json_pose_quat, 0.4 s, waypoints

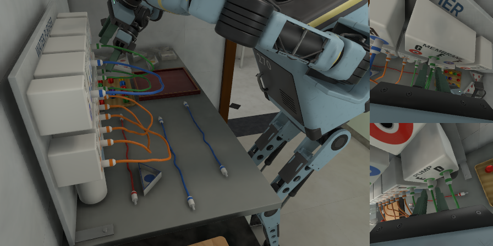R 654 -137 1027, 56 39 -73, -2 -87 -49, 21. L 657 -46 1159, 56 -23 -80, 1 -96 28, 21. Base. Camera 655 799 1409, -23 -80 -56, -96 27 1
{"right": {"position": [0.654, -0.137, 1.027], "rotation": [0.237, -0.926, 0.085, -0.282], "gripper": 0.021}, "left": {"position": [0.657, -0.046, 1.159], "rotation": [0.133, 0.947, 0.046, 0.288], "gripper": 0.021}, "base": [0.000, 0.000, 0.000]}

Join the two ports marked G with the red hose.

{"right": {"position": [0.505, -0.148, 1.048], "rotation": [0.163, -0.914, 0.208, -0.307]}, "left": {"position": [0.510, 0.026, 1.154], "rotation": [0.075, 0.931, 0.193, 0.302]}}
